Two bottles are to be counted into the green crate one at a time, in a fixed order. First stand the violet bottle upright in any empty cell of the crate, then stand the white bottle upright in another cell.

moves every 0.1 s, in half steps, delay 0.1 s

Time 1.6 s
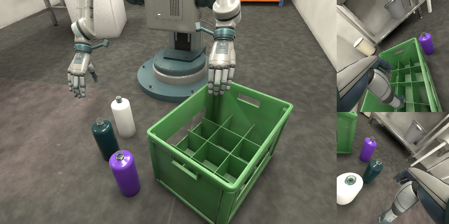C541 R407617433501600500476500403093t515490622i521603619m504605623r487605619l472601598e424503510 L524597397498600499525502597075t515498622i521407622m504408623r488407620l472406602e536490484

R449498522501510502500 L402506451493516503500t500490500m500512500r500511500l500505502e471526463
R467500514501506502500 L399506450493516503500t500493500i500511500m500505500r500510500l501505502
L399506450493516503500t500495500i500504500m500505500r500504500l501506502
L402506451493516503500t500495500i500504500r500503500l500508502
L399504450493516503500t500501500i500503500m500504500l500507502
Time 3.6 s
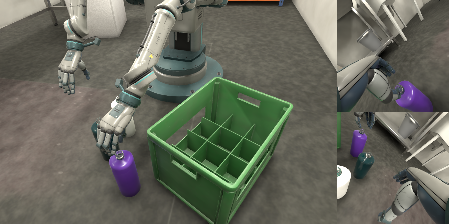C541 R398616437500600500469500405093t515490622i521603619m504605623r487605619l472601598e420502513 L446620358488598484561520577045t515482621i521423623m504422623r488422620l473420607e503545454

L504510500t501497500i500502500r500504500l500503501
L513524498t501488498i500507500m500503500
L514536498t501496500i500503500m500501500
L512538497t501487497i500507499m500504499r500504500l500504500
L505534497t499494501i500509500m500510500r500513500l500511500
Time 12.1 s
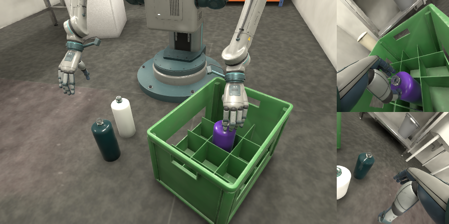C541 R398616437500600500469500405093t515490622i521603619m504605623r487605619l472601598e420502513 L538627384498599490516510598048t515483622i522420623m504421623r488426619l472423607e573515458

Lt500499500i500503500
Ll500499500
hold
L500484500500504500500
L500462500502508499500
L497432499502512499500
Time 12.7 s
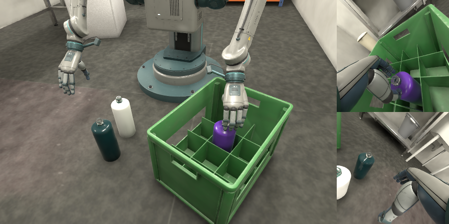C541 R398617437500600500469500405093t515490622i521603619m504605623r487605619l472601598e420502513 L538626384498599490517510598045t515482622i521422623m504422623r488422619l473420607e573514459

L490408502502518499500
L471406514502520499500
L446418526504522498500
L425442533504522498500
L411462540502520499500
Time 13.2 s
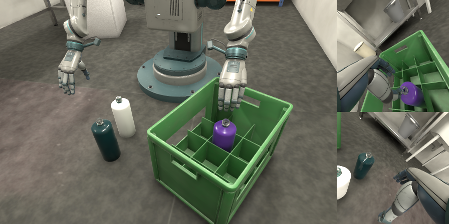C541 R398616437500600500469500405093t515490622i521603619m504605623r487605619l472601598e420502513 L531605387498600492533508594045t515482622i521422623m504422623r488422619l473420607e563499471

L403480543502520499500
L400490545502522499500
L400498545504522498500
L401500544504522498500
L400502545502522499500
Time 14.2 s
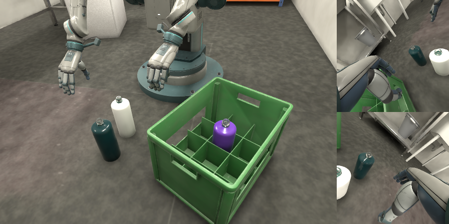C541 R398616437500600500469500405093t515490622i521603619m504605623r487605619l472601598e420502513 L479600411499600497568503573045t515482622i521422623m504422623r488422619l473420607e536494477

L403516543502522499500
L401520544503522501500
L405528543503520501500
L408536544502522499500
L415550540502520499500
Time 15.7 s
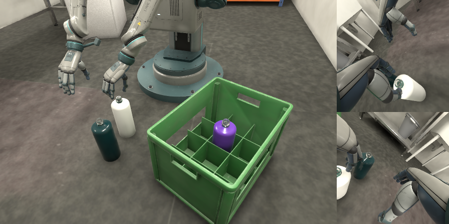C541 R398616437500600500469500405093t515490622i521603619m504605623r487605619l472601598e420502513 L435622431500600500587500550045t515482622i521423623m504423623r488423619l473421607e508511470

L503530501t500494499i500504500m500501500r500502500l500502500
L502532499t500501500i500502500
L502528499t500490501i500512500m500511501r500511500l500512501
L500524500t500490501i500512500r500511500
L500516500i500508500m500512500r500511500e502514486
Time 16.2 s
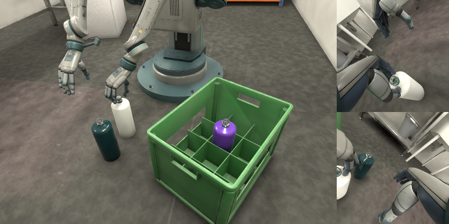C541 R398616437500600500469500405093t515490622i521603619m504605623r487605619l472601598e420502513 L436630431500600500587500550031t515476622i521430623m504429623r488430619l472428608e507516465

Lt500499499i500503499m500501499l500505500e505508491
Lt501492496i499506498m500501498
Lt502482492i499511497m500504497
Lt502479491i499513497m500506498
L500500500t501488495i500509498m500505498
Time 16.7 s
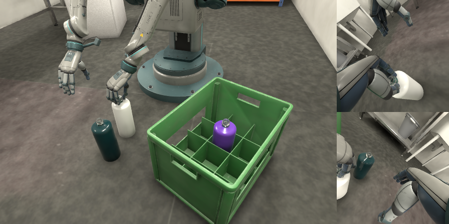C541 R398616437500600500469500405093t515490622i521603619m504605623r487605619l472601598e420503513 L436631431500600500587500550020t515469621i521436622m504432623r488438619l472436608e508517464

Lt500489496i500511498m501508498r500502500l500502500
hold
Lt500490497i499509498l500502500
Lt500495499i499503499m500503499r500499500l500500499
Lt500499499i500498500m499498500r500498500l500498500
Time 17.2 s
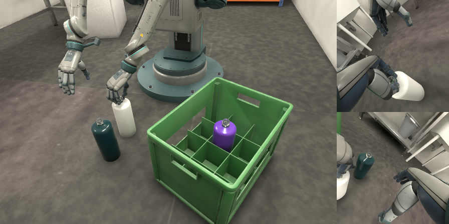C541 R398616437500600500469500405093t515490622i521603619m504605623r487605619l472601598e420503513 L436631431500600500587500550016t516468620i521440622m504433623r488440619l472438608e508517464

Lt500501499i500495500m499496500r500496500l500495500
Lt500503500i500492501m500494500r500494500l500493500
Lt500508501i500492500m500493500r500491500l500488499
Lt500509502i500489500m500496500r500490500
Lt499509501i500491499m500499500l501495500
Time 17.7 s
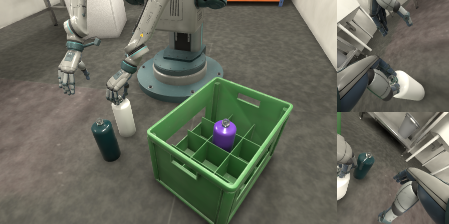C541 R398616437500600500469500405093t515490622i521603619m504605623r487605619l472601598e420503513 L436631431500600500587500550030t516473621i521431623m504426623r488432619l473428608e508517464

Lt499504501i500496500r500496500
Ll500501500
Li500502500r500499500l499499500
hold
hold
L503500501
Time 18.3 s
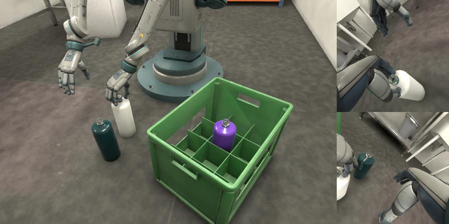C541 R398616437500600500469500405093t515490622i521603619m504605623r487605619l472601598e420503513 L436631431500600500587500550038t515479622i521426623m504426623r487425619l472424607e508517464

Lt500494500i500504500m500506500r500506500l500506500
L503500501t500488500i500510500m500512500r500512500l500512500
Li500510500m500512500
Lt500496500m500505500r500505500l500506500
Li499500500m500501500r500504500l500503500
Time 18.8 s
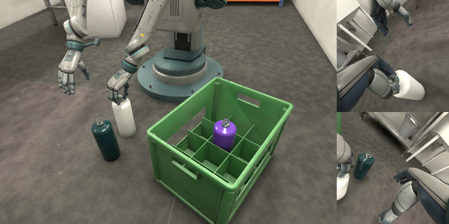C541 R398616437500600500469500405093t515490622i521603619m504605623r487605619l472601598e420503513 L436631431500600500587500550022t515471623i521433623m504435623r487436619l472435608e509517464

Lt501489496i499504499m501503499
Lt503479492i499510498m501505498
Lt503474488i500515496m501508496
Lt503476489m500509496
Li499518495m500511496r500501500l500502500
Lt503477491
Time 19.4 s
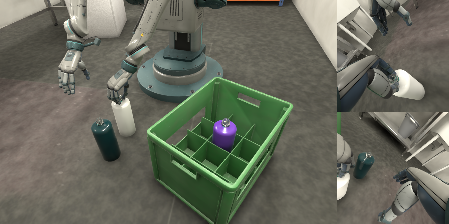C541 R398616437500600500469500405093t515490622i521603619m504605623r487605619l472601598e420503513 L437631431500600500587500550018t515467621i522432623m504434623r487439619l472437608e509517463

hold
Lt503477490r500501500
L500498500
L499490498
L499476498
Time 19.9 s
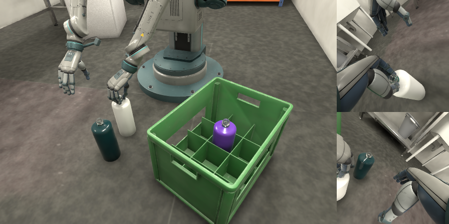C541 R398617437500600500469500405093t515490622i521603619m504605623r487605619l472601598e420503513 L437631432500600500587500550018t515467621i521433623m503436623r487440619l472438608e509517464

L499452498
L500434500
L500412500
L499398498
L501388497500496500500t501477490m501509497
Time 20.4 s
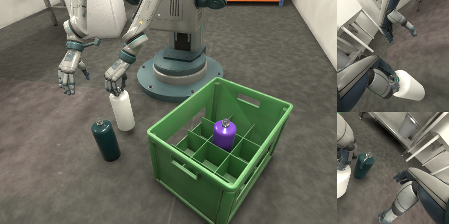C541 R398617437500600500469500405093t515490622i521603619m504605623r487605619l472601598e420503513 L437615431500600500587500550018t515467621i520433623m503436623r488441619l472438608e510505476

L503386496500494500500
L506386495500490500500e512458572
L511388490500486500500e521464559
L519392484500486500500e529468544
L527394478500486500500e539472530
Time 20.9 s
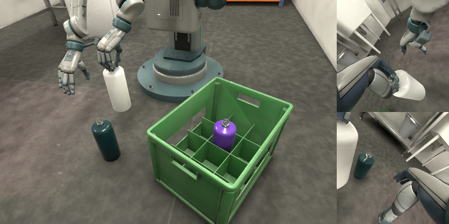C541 R398616437500600500469500405093t515490622i521603619m504605623r487605619l472601598e420502513 L438589430500600500583500556018t514467621i520433623m504435623r488441619l472438608e513495491

L537400471500484500500e547476515
L547410464500484500500e548480508
L557420457500484500500e541484507
L566428451500486500500e536488505
L574442445500486500500e532490498
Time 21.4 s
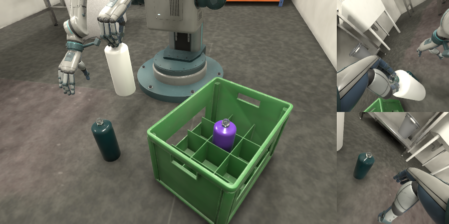C541 R398617437500600500469500405093t515490622i521603619m504605623r487605619l472601598e420503513 L451562420500600500573500568018t514467621i520433623m504435623r488441619l472438608e526488497

L578454441500486500500
L582468439500484500500
L585478436500484500500
L588484434500486500500
L588488434500486500500
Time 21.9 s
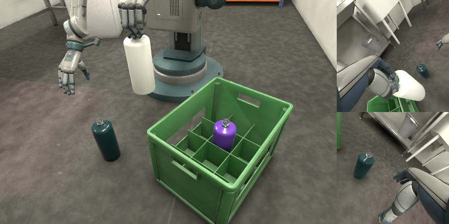C541 R398617437500600500469500405093t515490622i521603619m504605623r487605619l472601598e420502513 L473553404500600500563500578018t514467621i520433623m504435623r488441619l472438608e535487492

L586492435499484498500
L588496434499484498500
L588498434500486500500e513510472
L587502437500486500500e512512470
L585508438497484499500
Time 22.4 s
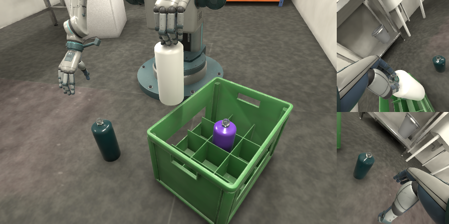C541 R398617437500600500469500405093t515490622i521603619m504605623r487605619l472601598e420503513 L497553386500600501552499586018t514467621i520433623m504435623r488441619l472438608e541490484

L582518439497484499500
L574534445499486498500
L564552452500486500500i500517496m501511496
L551570463500484500500
L539582470497484499500
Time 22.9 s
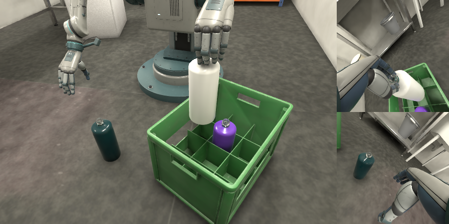C541 R398616437500600500469500405093t515490622i521603619m504605623r487605619l472601598e420502513 L516561372500600501541499591018t514467621i521433623m504435623r487441619l472438608e545494475

L525588482497486499500
L515592491500486500500
L506580495500488500500
L502564499500492500500
L498544501
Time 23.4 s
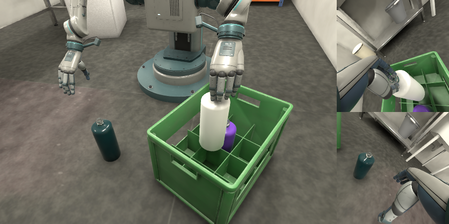C541 R398617437500600500469500405093t515490622i521603619m504605623r487605619l472601598e420502513 L522585367500600501528499596018t514467621i522433623m504435623r488441619l472438608e543500467

L499528503
L500510500
L500500500
hold
hold
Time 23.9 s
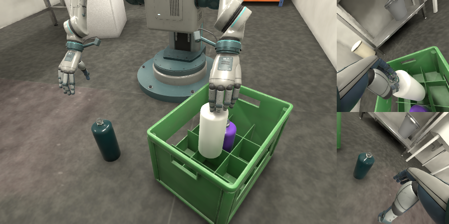C541 R398617437500600500469500405093t515490622i521603619m504605623r487605619l472601598e420502513 L522593367500600501527500596018t514467621i522433623m504435623r488441619l472438608e543502464

hold
hold
L500494500t503478491
hold
L500494500
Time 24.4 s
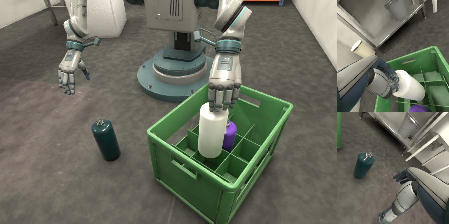C541 R398617437500600500469500405093t515490622i521603619m504605623r487605619l472601598e420502513 L522593367500600501527499596018t514468621i522433623m504435623r488441619l472438608e543502464

hold
hold
L502500499
L504506500
L504514500
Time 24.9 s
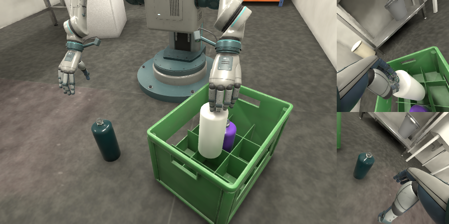C541 R398617437500600500469500405093t515490622i521603619m504605623r487605619l472601598e420502513 L523593367500600501527500596018t515468622i521434623m504436623r488441619l472438608e543502464

L504518500
L504522500
L504524500
L503530501
L502534499
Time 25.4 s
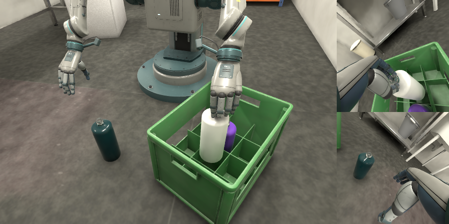C541 R398617437500600500469500405093t515490622i521603619m504605623r487605619l472601598e420502513 L524600367500600501527500596018t515468622i521434623m504436623r488441619l472438608e545505461

L500540500
L500546500
L501554502
L500558500
L500560500
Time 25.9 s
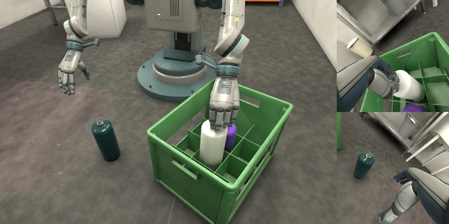C541 R398616437500600500469500405093t515490622i521603619m504605623r487605619l472601598e420502513 L524613367500600501527499596018t515468622i521434623m504436623r488441619l472438608e546512454

L500554500
L501544502
L501536502
L500526500
L498518501t502482494i499512497m500508497
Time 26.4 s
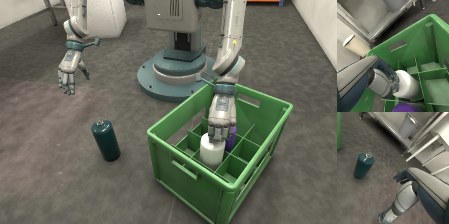C541 R398617437500600500469500405093t515490622i521603619m504605623r487605619l472601598e420502513 L524627367500600501527499596018t515468622i521434623m504436623r488441619l472438608e547519450

L500504500t501494498i500504499m500503499
L500494500t500501500i500499500m500499500r500499500l500499500
L500494500t500503500i500497500m500496500r500496500l500496500
Lt500504500i500495500m500495500r500494500l500494500
Lt500514499i500486500m500487500r500486500l499485500
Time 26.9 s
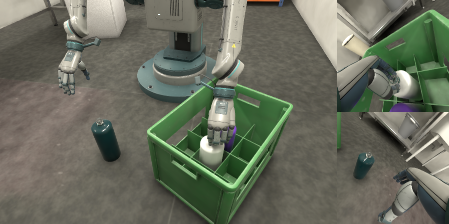C541 R398616437500600500469500405093t515490622i521603619m504605623r487605619l472601598e420502513 L524628367500600500527500596024t515471622i521432623m504434623r487438619l472436608e547519449

Li500491500l500487499
Lt500509500i500495500r500490500l501491499
L500500500r500494500l500495499
Lr500496500
L500502500t500499500l500499500
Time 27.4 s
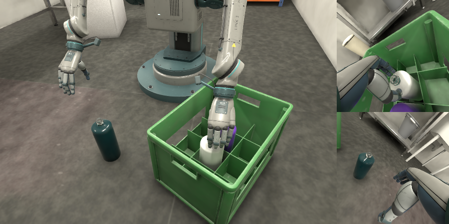C541 R398616437500600500469500405093t515490622i521603619m504605623r487605619l472601598e420503513 L524628367500600500527500596047t515483622i522422623m504422623r487424619l473422607e547519449

Lm500501500l500499500
Ll501500500
Ll500499500
hold
L500490500t500507500i499493500m500492500r500492500l499493498
L500472500
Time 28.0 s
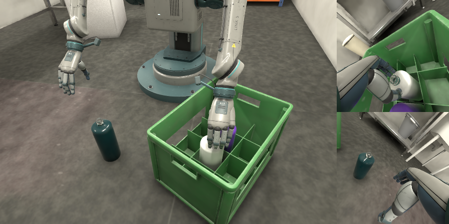C541 R398616437500600500469500405093t515490622i521603619m504605623r487605619l472601598e420502513 L524628367500600500527500596046t515483622i522422623m504423623r487422619l473420607e547520449

L500446500
L500424500t500503500i500498500
L501408502
L502404508
L505410524t500513500i500488498m500488500r500490500l500490496
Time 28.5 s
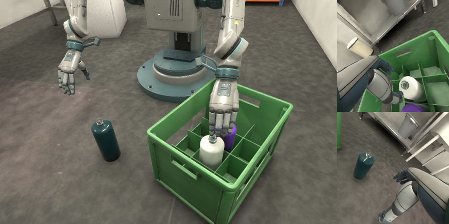C541 R398616437500600500469500405093t515490622i521603619m504605623r487605619l472601598e420503513 L524609368500600500527500596060t515490622i521415623m504415623r487414619l472413605e546510456

L507422548t500520500i500481496m500481500r500483501l500485493
L511440566l500487494
L513458578m500490499
L513476574r500495499
L509484557
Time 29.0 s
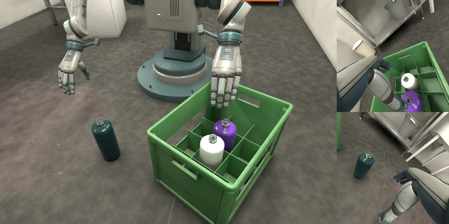C541 R398616437500600500469500405093t515490622i521603619m504605623r487605619l472601598e420503513 L527592385500600500527500596093t515509622i521396619m504396623r487397620l472399599e548493476

L505492535
L502498514500498500500
hold
hold
hold
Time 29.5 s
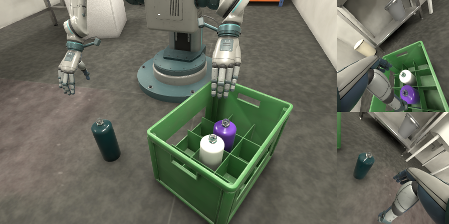C541 R398616437500600500469500405093t515490622i521603619m504605623r487605619l472601598e420502513 L527591389500600500526500597093t515510622i521396619m504395623r487394620l472399599e549491480

hold
hold
hold
hold
hold
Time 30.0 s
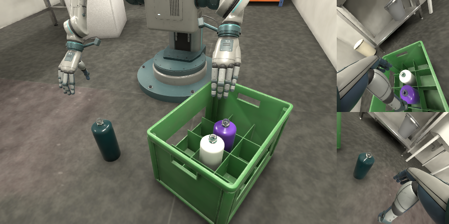C541 R398616437500600500469500405093t515490622i521603619m504605623r487605619l472601598e420502513 L527591389500600500526500597093t515510622i521396619m504395623r487394620l472399599e549491480

hold
hold
hold
hold
hold
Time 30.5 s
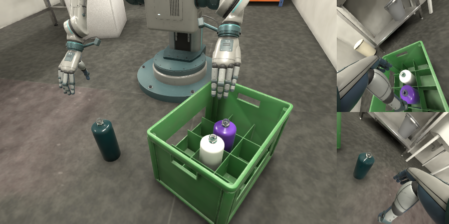C541 R398616437500600500469500405093t515490622i521603619m504605623r487605619l472601598e420502513 L527591389500600500526500597093t515510622i521396619m504395623r487394620l472399599e549491480

done
